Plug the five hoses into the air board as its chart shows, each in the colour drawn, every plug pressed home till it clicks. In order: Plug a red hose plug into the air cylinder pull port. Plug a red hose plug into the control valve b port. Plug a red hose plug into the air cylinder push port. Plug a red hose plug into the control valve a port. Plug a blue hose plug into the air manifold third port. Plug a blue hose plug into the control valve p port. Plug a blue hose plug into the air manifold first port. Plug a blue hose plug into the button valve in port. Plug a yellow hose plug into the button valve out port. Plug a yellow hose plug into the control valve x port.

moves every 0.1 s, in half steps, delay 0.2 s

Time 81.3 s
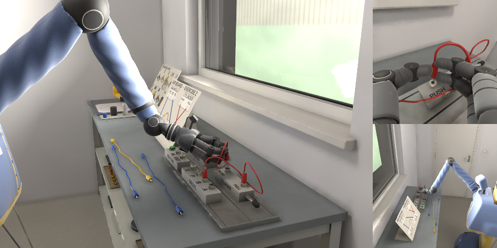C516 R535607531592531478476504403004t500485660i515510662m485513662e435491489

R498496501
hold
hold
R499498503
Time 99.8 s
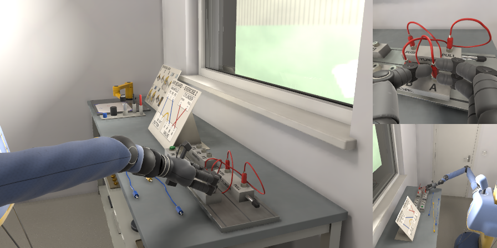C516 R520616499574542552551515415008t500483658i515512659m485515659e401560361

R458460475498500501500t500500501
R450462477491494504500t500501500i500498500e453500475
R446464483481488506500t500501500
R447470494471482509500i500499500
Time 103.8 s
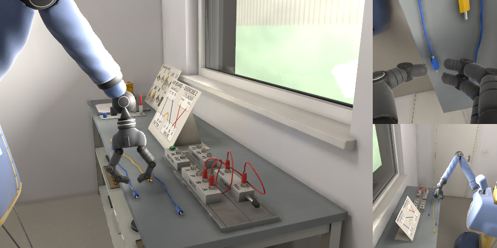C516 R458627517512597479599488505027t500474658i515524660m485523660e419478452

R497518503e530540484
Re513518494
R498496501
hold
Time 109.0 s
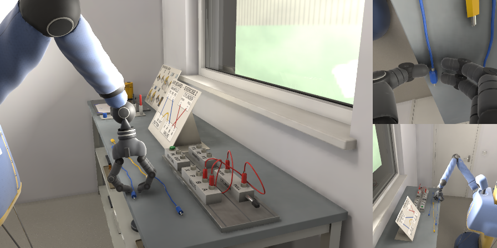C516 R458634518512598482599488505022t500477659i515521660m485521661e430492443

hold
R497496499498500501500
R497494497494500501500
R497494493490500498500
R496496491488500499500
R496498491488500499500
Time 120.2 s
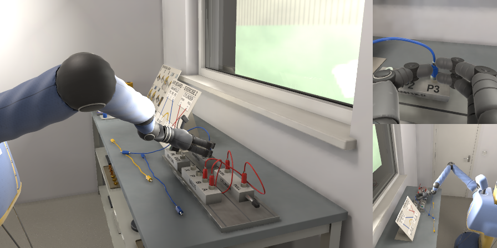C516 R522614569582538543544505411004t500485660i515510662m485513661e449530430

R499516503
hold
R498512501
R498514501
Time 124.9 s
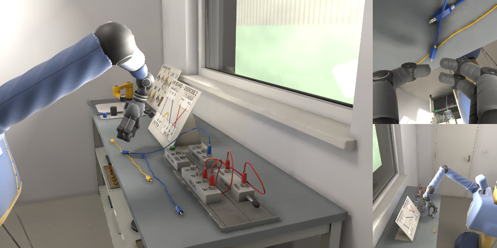C516 R437619612467594496476488404014t500481659i515518660m485518660e449514506

R498500501
hold
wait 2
R498518496500508500500t500494500i500505500m500505500
R499540494498516501500
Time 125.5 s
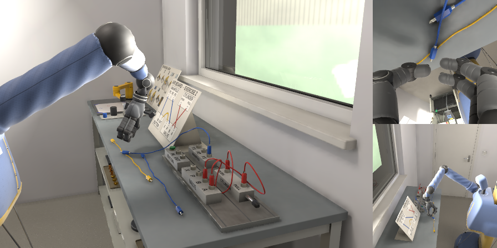C516 R437620612467594496476488404014t500481659i515518660m485518660e449515506

R501550493498518501500
R499546498500514500500
R497538499
R496530502
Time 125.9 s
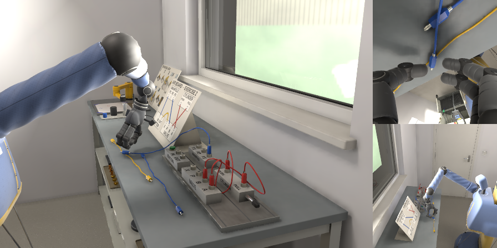C516 R437628610467594499466487407024t500476659i515522660m485522660e453521503

R496516502
hold
hold
hold
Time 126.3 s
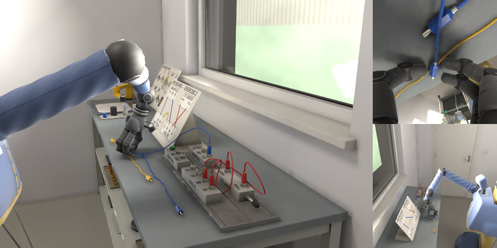C516 R437634610467594500465487407025t500475658i515523660m485523660e456526502

R498500501
R498504501
R498508501
R498508501
hold
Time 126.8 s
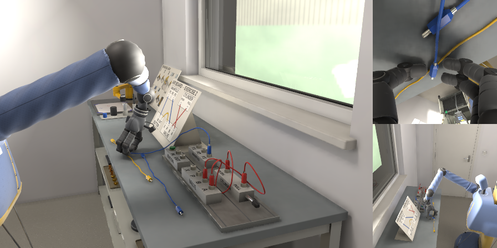C516 R437634610467594500465487407025t500475658i515523660m485523660e456527502

R498498501
hold
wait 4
R499498503t500506500i500496501m500495500
R499496503
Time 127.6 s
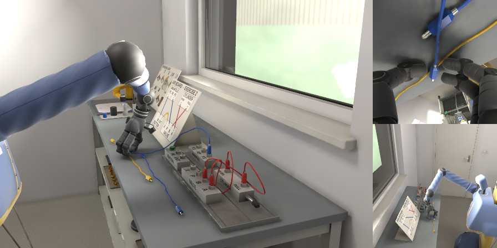C516 R437635610467594500465487407025t500475658i515523660m485523660e456527502

Rt500506500i500495500m500495500
Ri500494500m500495500
Rt500503500i500494500m500495500
Ri500495500m500495500
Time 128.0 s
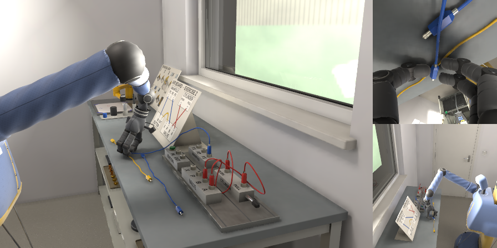C516 R437635610467594500465487407014t500481658i515519660m485518660e456527502

Rt500503500i500494500m500495500
Rt500504500i500494500m500495500
Rt500500499i500499499m500499499
Rt500504498i500496498m500496498
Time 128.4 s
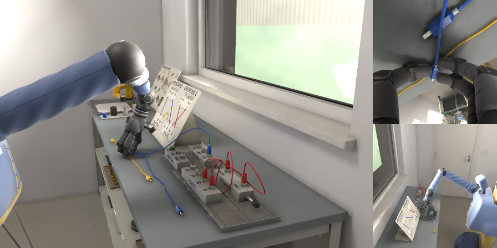C516 R437635610467594500465487407008t500483659i515513661m485513661e456527502

Ri500496497
Rm500496498
Rt500505498
Ri500495498m500495498
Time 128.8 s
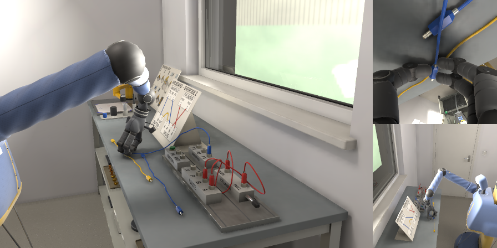C516 R437635610467594500465487407007t500483659i515512661m485513660e456527502

Rt500506497i500495497
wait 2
Rt500507496i500494497m500494497
hold
Rt500508496m500493497
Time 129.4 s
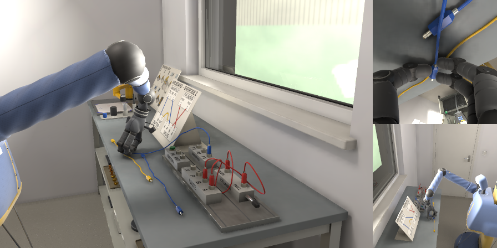C516 R437635610467594500465487407007t500483659i515512661m485513661e456527502

Ri500493496m500492496
hold
Rt500509495i500492496
hold
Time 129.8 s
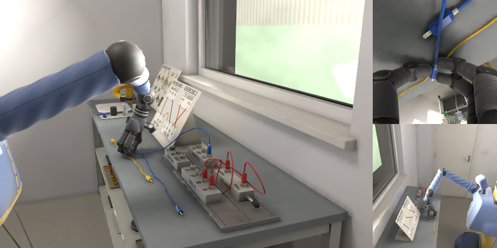C516 R437635610467594500465487407006t500483659i515512661m485513661e456527502

R497488499t500510494i500492495m500491495
R497474499
R498466501t500511494i500491495m500490495
R499464503
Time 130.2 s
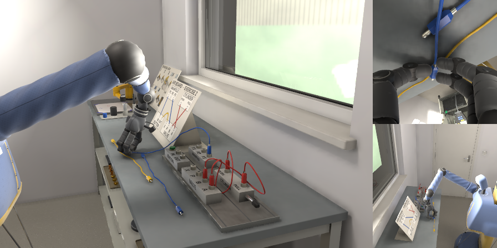C516 R437633610467594500465487407006t500483659i515511660m485513661e456527502

R497474503t500512493m500489494
hold
Rt500513492i500490494m500488494
hold
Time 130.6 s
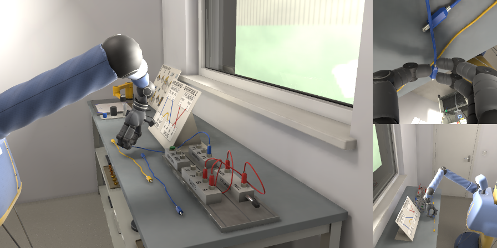C516 R437627610467594500465488407006t500483659i515511660m485513661e454523501

hold
Rt500515491i500489494m500487493
hold
hold
Rt500516490i500488493m500486492
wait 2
R498480501t500517489i500487492m500485491
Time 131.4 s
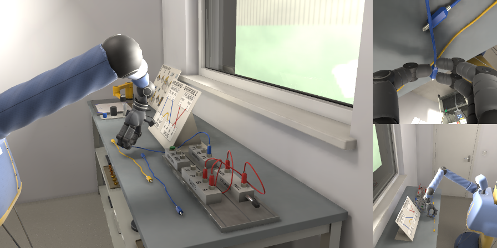C516 R437627610467594500465487407005t500484659i515511660m485513661e454523502

R499462498
R509448485498500496500t500518488i500486492m500484491
R520448467499498492500e471440476
R530456449497494484500e455414468
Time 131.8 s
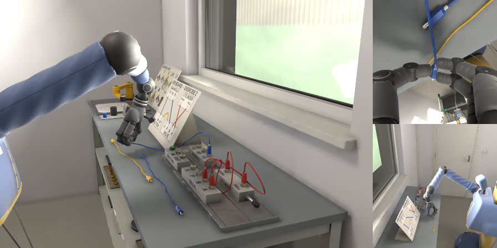C516 R438622610467594500465488407005t500484659i515510660m485513661e453521501

R535466436496492476500t500520487i500485491m500483490e454416466
R540472429496490467500
R548474417494486457500t500521486m500481489
R554472405491484451500
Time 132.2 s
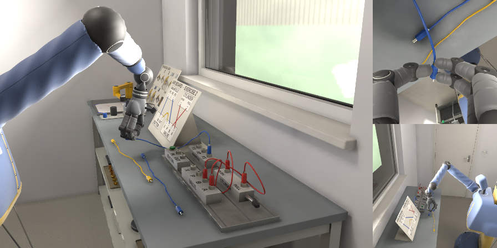C516 R445614598481598497467491406004t500484659i515509660m485513661e445505494

R555472403492484449500i500485490
R557474397491484447500e447440445
R556476400491484447500e447446447
R556476402491484447500e454456446
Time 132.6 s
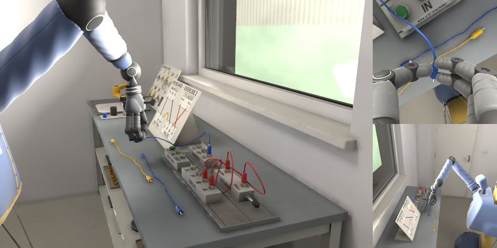C516 R458608577517598492476497403004t500484660i515509660m485513661e435490482

R556476402490484450500e463468447
R557476399490484450500e469476446
R557478399492484449500e477486445
R558480401491484447500e487496447
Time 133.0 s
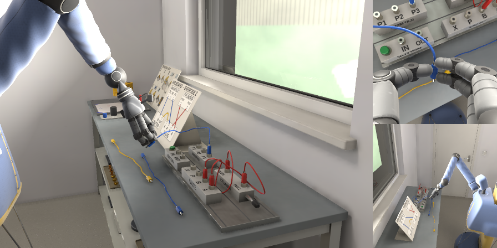C516 R472603554552585491487498401004t500485660i515509661m485513661e425480469

R565484402491484447500e499510450
R575496413492484449500e519528460
R585512431494486448500e543546478
R587524454495488454500e557560496
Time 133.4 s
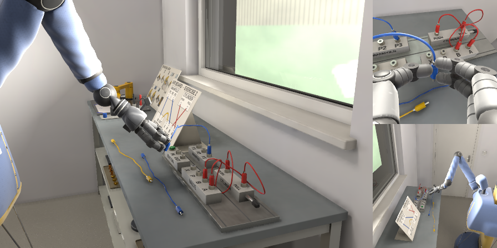C516 R489598531583556497500494400004t500485660i515509661m485513661e422480453

R577532480494490468500e561562508
R566534496496494477500e561566499
R552528503e550566479
R536520501
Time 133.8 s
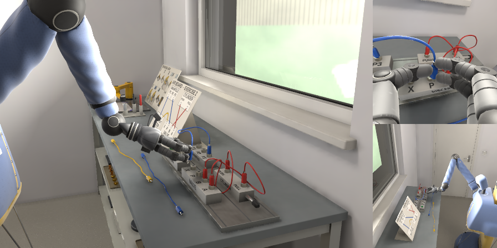C516 R505603525594535501505490401004t500485660i515509661m485513661e431490452

R516506501
hold
hold
hold
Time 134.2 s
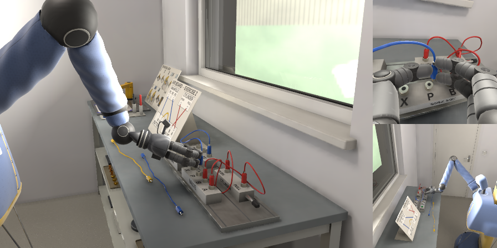C516 R512607525595532502505490401004t500485660i515509661m485513661e437498450

R495502502505500491500
R489506505509500485500
R485508507510500484500e514494588
R487506506510500484500e505478617
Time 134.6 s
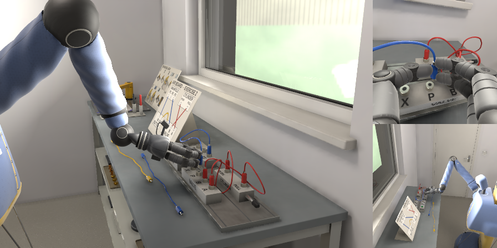C516 R511608525596529503505493400004t500485660i515509661m485513661e438499452

R492506506e498484597
R496508502500502496500e498490563
R502508499e498496538
R504508500e499498527
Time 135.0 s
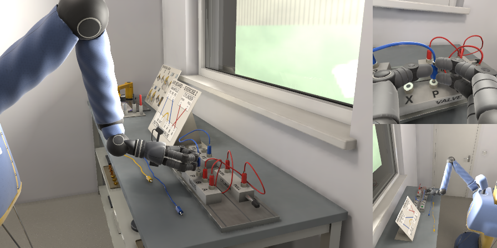C516 R510609526598520505505498400004t500485660i515509661m485513661e439495471

R501510502e505502520
R496510502e510510508
R498510501
hold
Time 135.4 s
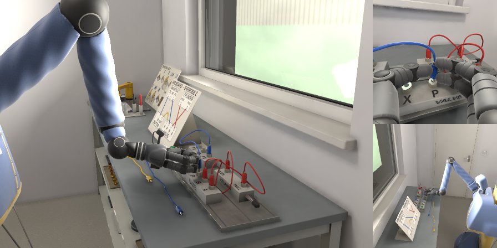C516 R511611526598520504505498400004t500484660i515509661m485513661e438494479

hold
hold
R498506501
R498512501
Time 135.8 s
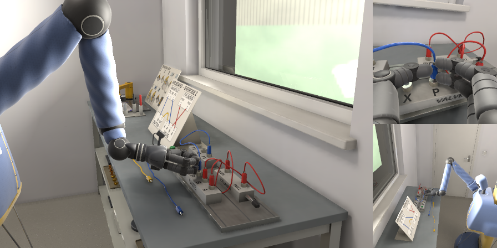C516 R511612526598520504505498400004t500484660i515509661m485513661e439495480

R497516499e518524496
R499520498
R499520498
hold
